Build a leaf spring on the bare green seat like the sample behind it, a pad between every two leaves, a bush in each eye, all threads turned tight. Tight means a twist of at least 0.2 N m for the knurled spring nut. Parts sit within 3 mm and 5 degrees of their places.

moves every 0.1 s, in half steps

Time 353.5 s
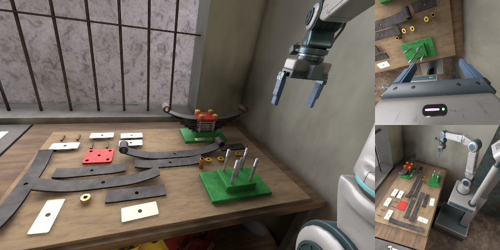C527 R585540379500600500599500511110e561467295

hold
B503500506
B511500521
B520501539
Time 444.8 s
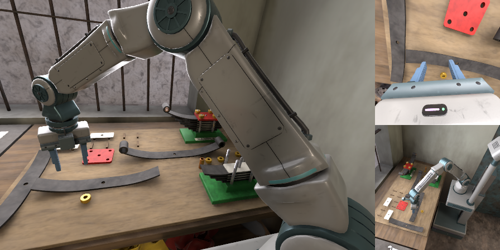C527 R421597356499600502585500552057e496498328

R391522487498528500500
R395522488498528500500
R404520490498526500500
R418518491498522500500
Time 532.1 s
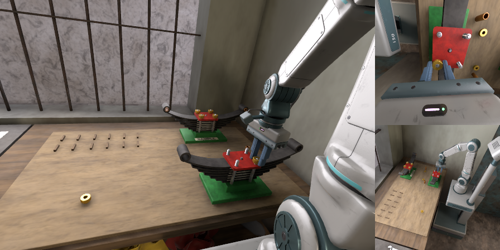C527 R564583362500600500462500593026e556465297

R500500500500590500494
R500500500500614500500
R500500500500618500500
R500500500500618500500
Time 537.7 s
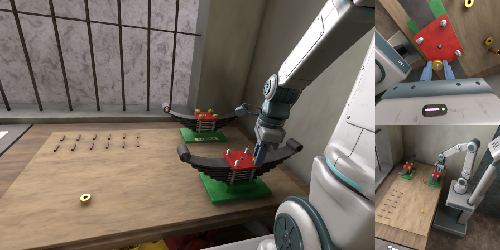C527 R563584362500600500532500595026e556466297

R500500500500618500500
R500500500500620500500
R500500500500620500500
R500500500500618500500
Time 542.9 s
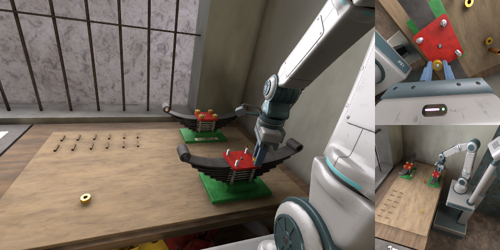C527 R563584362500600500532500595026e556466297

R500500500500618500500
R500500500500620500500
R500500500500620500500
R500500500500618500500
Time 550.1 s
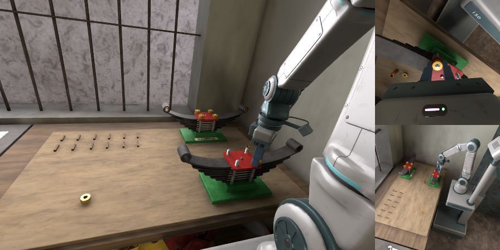C527 R563584362500600500436500424025e556466298

R500500500500540500500
hold
hold
hold
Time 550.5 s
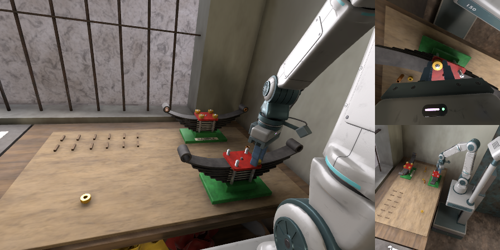C527 R563584362500600500427500431025e556466298

R500500498500502500511
hold
hold
hold
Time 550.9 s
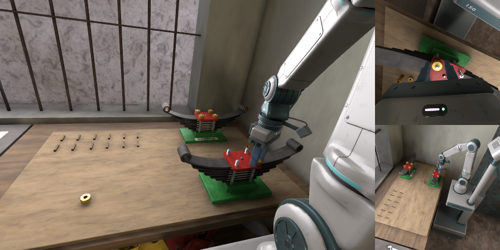C527 R563584362500600500427500432036e556466298

R500488502
R500468500
R496440500500498500500
R486414497500496500500
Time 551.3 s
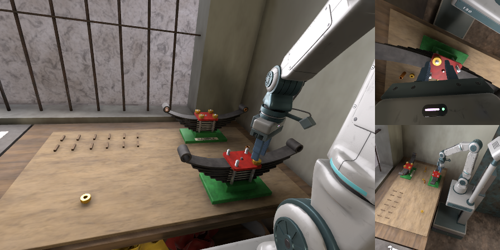C527 R563576362500600500427500431036e556465293

R466406493500488500500
R439414485500476500500
R415440481500466500500
R399472480498462500500
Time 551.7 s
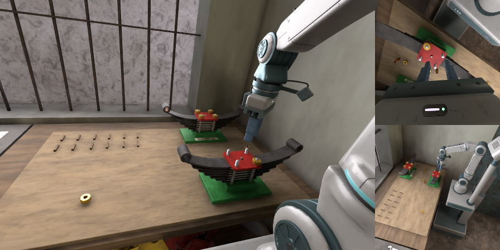C527 R549561359501600501441501420036e557465280

R395496480498460500503
R393510479498460502500
R393514477500458502500
R393514477500458502500
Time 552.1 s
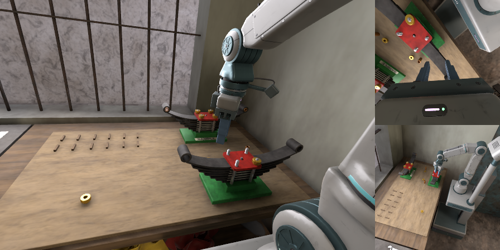C527 R527562356501600500466500406039e556465281

R393512479500460500500
R393512479500460500500
R393514477500460502500
R393514477500458502500
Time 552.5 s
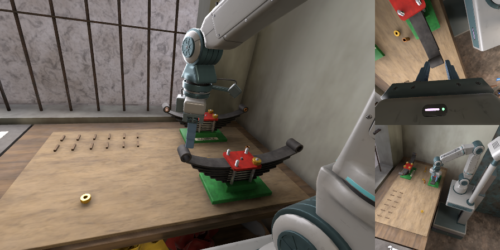C527 R505565351500600500494500400039e552465288

R393514477500458502500
R391512479500460502500
R393512477500460502500
R393512477500460500500
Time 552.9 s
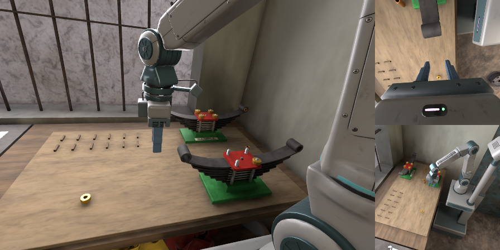C527 R483568347500600500524500403039e545466298

R393514477500460500500
R393514479500460500500
R395512480500458502500
R393512477500458502500
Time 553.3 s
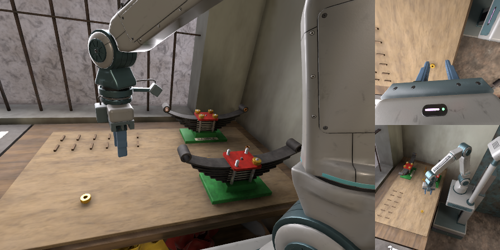C527 R461570344500600500551500414039e533470308

R395520478500460502500
R397532480500462500500
R413554483500466500500
R437582487500476502500
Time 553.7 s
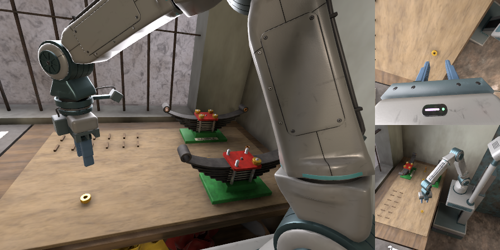C527 R442579340501600500571499430039e518478318

R464604493500486502500
R486610499
R496600500
R502584500
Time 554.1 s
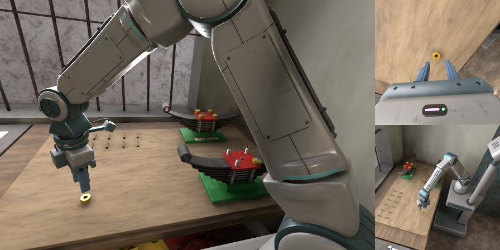C527 R438600339500600500574499432039e507486324

R502562500
R502542502
R502524500
hold
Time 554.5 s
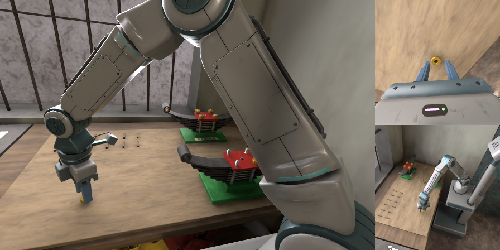C527 R439608339500600500574500432039e503490326

hold
hold
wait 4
R498506502
R498514502
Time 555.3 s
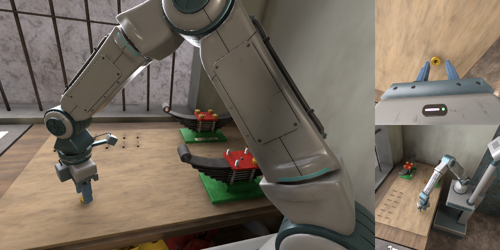C527 R439608339500600500574500432039e503491326

R498518502
R500518500
R500516500
R500514500
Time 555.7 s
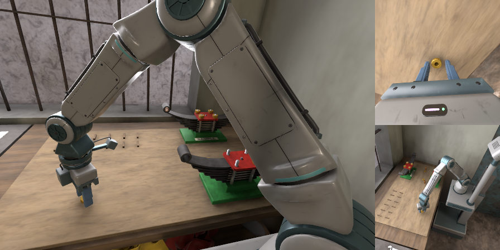C527 R438612339500600500574500432039e501492326

hold
hold
R500500500500502500480
hold
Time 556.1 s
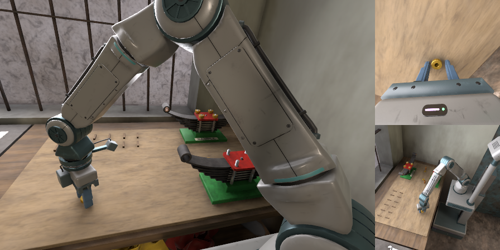C527 R438613340500600500573500432026e501493327

R502500498500500500500
hold
R500498500500500500493
hold
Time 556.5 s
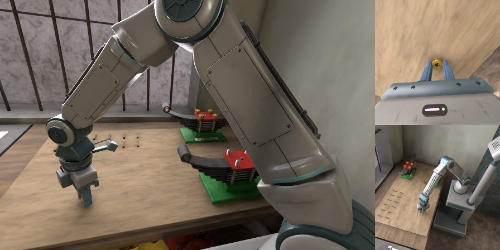C527 R438613339500600500573500432026e501493326

R500500500
hold
hold
R500480500
